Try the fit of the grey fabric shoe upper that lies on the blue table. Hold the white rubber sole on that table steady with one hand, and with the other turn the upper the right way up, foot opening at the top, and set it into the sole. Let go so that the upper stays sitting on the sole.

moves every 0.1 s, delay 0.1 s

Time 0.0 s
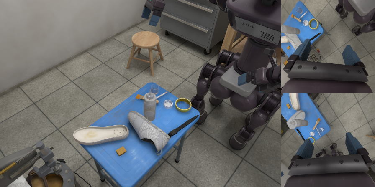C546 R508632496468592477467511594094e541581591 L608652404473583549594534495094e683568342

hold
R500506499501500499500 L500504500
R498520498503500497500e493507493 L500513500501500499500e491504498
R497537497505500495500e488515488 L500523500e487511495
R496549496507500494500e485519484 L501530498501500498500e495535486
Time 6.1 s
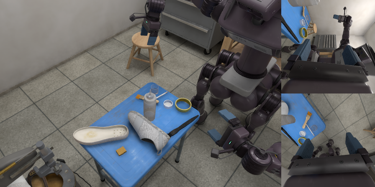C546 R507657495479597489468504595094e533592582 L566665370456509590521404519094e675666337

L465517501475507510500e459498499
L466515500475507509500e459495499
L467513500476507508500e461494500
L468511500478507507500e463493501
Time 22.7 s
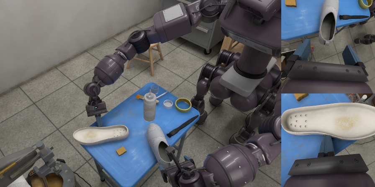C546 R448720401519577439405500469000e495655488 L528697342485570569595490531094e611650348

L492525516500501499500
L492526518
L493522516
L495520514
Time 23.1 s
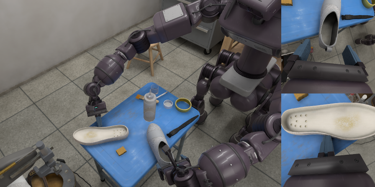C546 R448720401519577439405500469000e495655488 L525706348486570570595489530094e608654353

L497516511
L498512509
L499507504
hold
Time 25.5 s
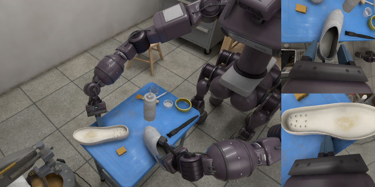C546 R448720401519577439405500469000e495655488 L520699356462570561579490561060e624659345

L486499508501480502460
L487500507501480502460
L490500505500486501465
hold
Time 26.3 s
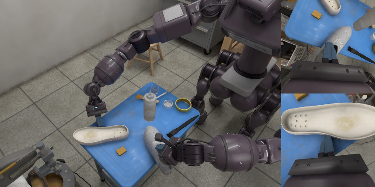C546 R448720401519577439405500469000e495655488 L514698360444568547558491581000e627661344

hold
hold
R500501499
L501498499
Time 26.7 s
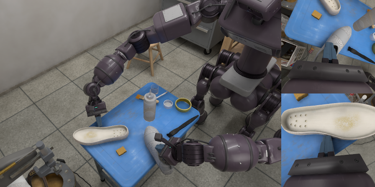C546 R447720401519577439405500469000e495655488 L514698360444568547558491581000e627661343

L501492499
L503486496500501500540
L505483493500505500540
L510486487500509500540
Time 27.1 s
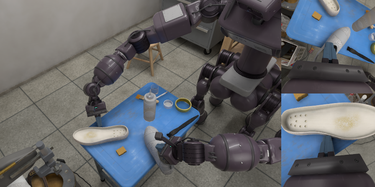C546 R447720401519577439405500469000e495655488 L515694359445568548558491581000e628659342

L513492483501514501540
L515499480501518501540
L514503479501519501540
L513506481500519501540
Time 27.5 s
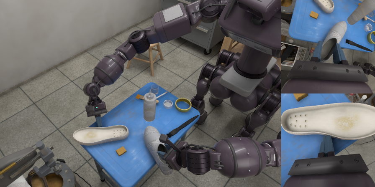C546 R447720401519577439405500469000e495655488 L520691352455567559574492567048e626656342

L512510482500519501539
L511515484501519501500
L508519488501517501500
L505526497500513501500
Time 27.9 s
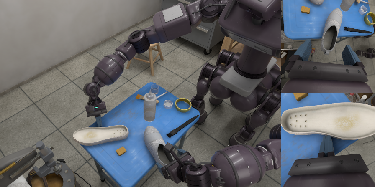C546 R447720401519577439405500469000e495655488 L525695344470566569589493545094e617654346

L499533509500507500500
L495535517
L494528518
L495519514499500500500
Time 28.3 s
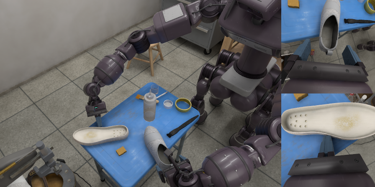C546 R447720401519577439405500469000e495655488 L524708348477565572593493537094e611658352

L497512510
L498507505
L499503502
hold
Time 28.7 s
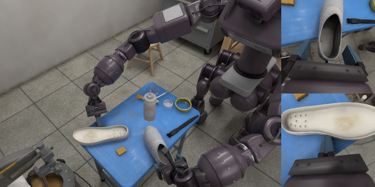C546 R447720401519577439405500469000e495655488 L523712351477566572593493537094e610659354

hold
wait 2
L500500500
hold
L500499500
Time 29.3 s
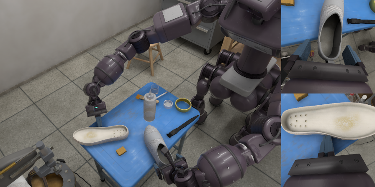C546 R447720401519577439405500469000e495655488 L523712352476566571593493537094e610659354

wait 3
L500500500500500500460
L500500500500500500460
L500501500500500500460
hold
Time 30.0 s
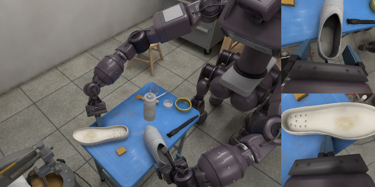C546 R447720401519577439405500469000e495655488 L523712352476566571593493537091e611659353

L500500500500500500460
L500500500500500500460
L500500500500500500460
L500501500500500500490
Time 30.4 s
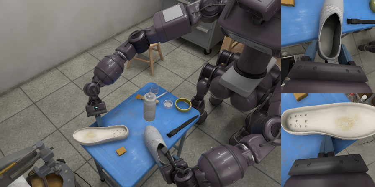C546 R447720401519577439405500469000e495655488 L523712352476566571593493537060e611659353

L500500500500500500490
L500501500500500500490
L499499501501500500490
L499497504501499500490
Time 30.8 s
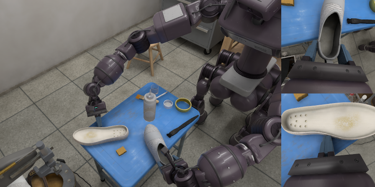C546 R447720401519577439405500469000e495655488 L523712352477566572593493537059e610659354

L496494507502497501500
L493492508503494502500
L490491508504492502500
L487490508503490502500
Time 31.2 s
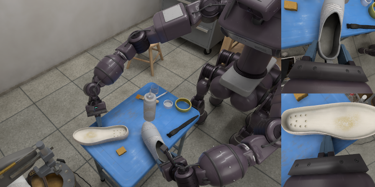C546 R447720401519577439405500469000e495655488 L521709355472564572591493542059e613660352

L487490507503490502500
L490493505502492501500
L495496502502495501500
L497498501
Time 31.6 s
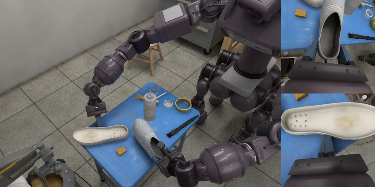C546 R447720401519577439405500469000e495655488 L517706357462561570585493553059e616662351

hold
hold
R500501500
L500499500500499500500
L500495500500496500500
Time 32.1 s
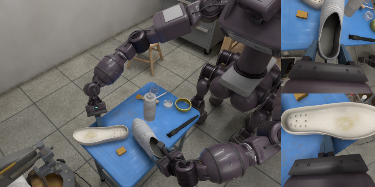C546 R447720401519577439405500469000e495655488 L516706357461560570585493553059e616663351

L500489501500493500500
L499483502500489500500
L497481503501485501500
L494486505501482501500
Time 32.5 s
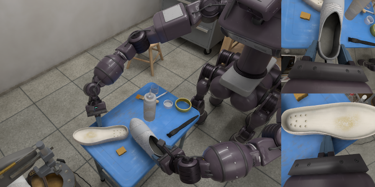C546 R447720401519577439405500469000e495655488 L516701358454561564578493563059e624663347

L491493506501482501500
R500501500 L490498507500482500500
L490499506500482500500
L490499506500481500500
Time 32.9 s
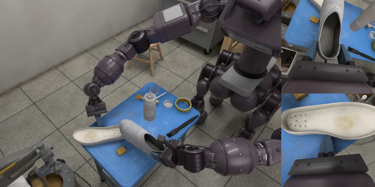C546 R447721401519577439405500469000e495655488 L513698360439560551559493580059e629664345

L490498506500481501500
L490498506500482501500
L490498506500482501500
L490499506501482500500
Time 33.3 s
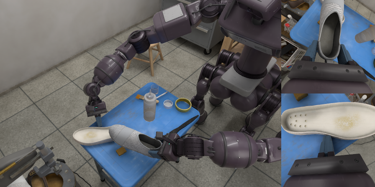C546 R447721401519577439405500469000e495655488 L509697363427560533537493593059e630663343

L490499506501482500500
L491499506500482500500
L491499506500481501500
L491499506500481501500
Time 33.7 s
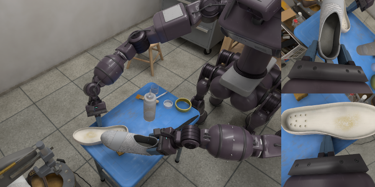C546 R447721401519577439405500469000e495655488 L506697365422560517515493599059e628664345

L491500506500481500500
L492499505500483500500
L493499504500484501500
L495499503500488501500
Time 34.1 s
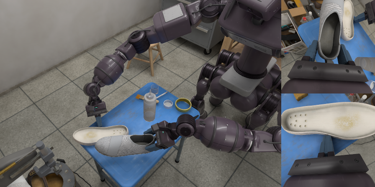C546 R447721401519577439405500469000e495655488 L502696368420560494487492599059e624673354

L496499503500493500500
L498500500499497500500
L500500500
hold
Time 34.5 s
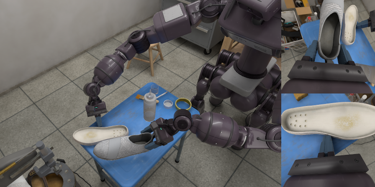C546 R447721401519577439405500469000e495655488 L501696368421560487478493597059e622675356

L500500500
hold
hold
hold
L491500507
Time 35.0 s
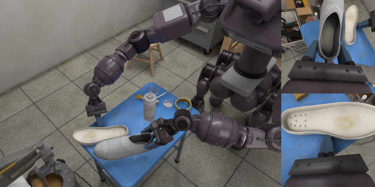C546 R447721401519577439405500469000e495655488 L501696368421560486478493597059e622675356

L481500515500501501500e482496510
L470500523
L466500525499501502500
L463501529499502501500
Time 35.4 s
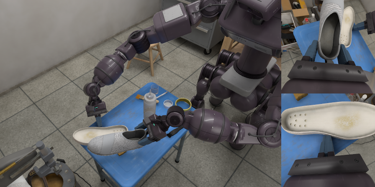C546 R447721401519577439405500469000e495655488 L490696376420559487479493598059e613673363

L464501529499502501500
L467502528500502501500
L471506527
L475508524500501501500
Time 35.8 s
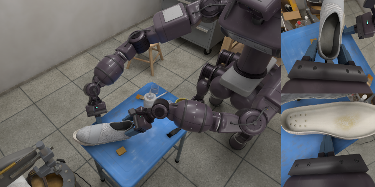C546 R447721401519577439405500469000e495655488 L477697388419558489482493598059e600670375

L479509522500502501500
L485507516
L491505511
L496502506
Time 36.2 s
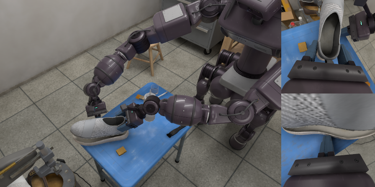C546 R447721401519577439405500469000e495655488 L470700395419558491484493598059e594668383

hold
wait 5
L500499499
hold
hold
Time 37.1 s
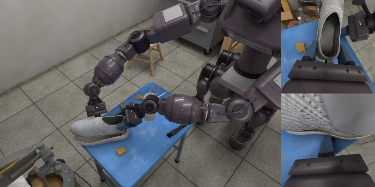C546 R447721401519577439405500469000e495655488 L470700395419558491484493598059e593668383

hold
L498506500
L496512500
L497515500
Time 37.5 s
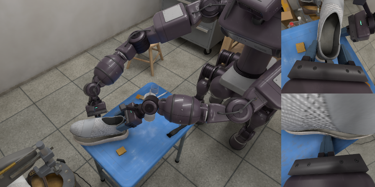C546 R447721401519577439405500469000e495655488 L470702395419558491484493598059e593668384

L500512500
L505510500
L508510501
L507505501499500499500
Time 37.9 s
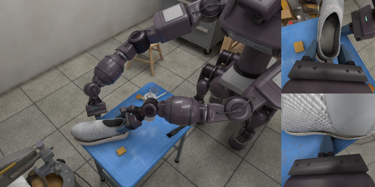C546 R447721401519577439405500469000e495655488 L470705395418557490484493598059e593668386

R500501500 L506502502499501497500
L503502502500501496500
L500503501501501495500
L498504501501501494500
